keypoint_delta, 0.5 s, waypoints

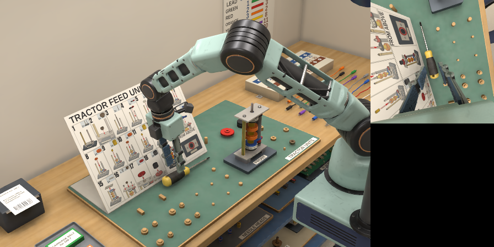R -65 864 1206, 12 99 10, 70 -1 -71, 40. Base. Camera 1748, -2 52 86, 100 4 0

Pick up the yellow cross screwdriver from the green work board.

R496544498502498503503499504
